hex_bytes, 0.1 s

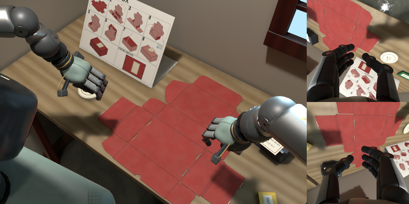R 176 769 475, -18 90 39, -78 -37 51, 20, tips 0 -20 145, 23 18 147, 0 18 147, -23 18 147. L -193 767 664, 42 90 7, -85 37 36, 20, tips 0 20 145, 23 -17 147, 0 -17 147, -23 -17 147. Base. Camera 990, -1 78 63, 100 1 0

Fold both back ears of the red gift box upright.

8017F27FB800800800D6B8008008008008008008008008008008008008057F2800800800800D6580080080080080080080080080080080080080E82F7DD
